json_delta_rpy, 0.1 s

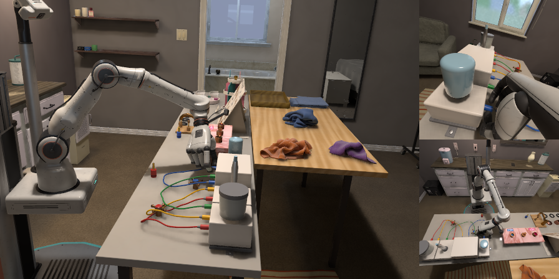R 708 -34 43, 33 -12 -94, -34 -94 -1, 11, tips 24 43 154, 25 90 157, 9 62 104, -14 58 91, -31 57 80. Base. Camera 547 -1403 672, 9 94 -34, 100 -8 4

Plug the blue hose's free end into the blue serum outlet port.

{"arm": {"ring": {"ring_x": 0.1, "ring_y": -1.0, "ring_z": 1.6}, "little": {"little_x": -0.6, "little_y": 0.0, "little_z": 1.7}}}
